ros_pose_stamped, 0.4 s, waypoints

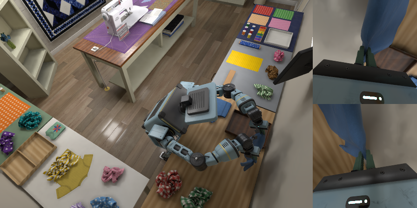R 690 -108 345, 58 1 -82, 82 -4 57, 9. L 702 108 342, 57 0 -82, -82 5 -57, 8. Base. Camera 377 -706 1576, -33 46 -82, 87 49 -8
right_pose: {position: {x: 0.6899, y: -0.1083, z: 0.3455}, orientation: {x: 0.686, y: 0.662, z: 0.220, w: 0.207}}
right_gripper: {position: 0.0094}
left_pose: {position: {x: 0.7018, y: 0.1079, z: 0.3417}, orientation: {x: -0.659, y: 0.690, z: -0.209, w: 0.217}}
left_gripper: {position: 0.0079}
base: {forward: 0.0000, left: 0.0000, turn_left: 0.000}

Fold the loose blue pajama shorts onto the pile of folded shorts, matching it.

right_pose: {position: {x: 0.6889, y: -0.1081, z: 0.3466}, orientation: {x: 0.686, y: 0.662, z: 0.220, w: 0.208}}
right_gripper: {position: 0.0060}
left_pose: {position: {x: 0.7009, y: 0.1086, z: 0.3426}, orientation: {x: -0.658, y: 0.690, z: -0.209, w: 0.218}}
left_gripper: {position: 0.0063}
base: {forward: -0.0424, left: 0.0578, turn_left: 0.000}
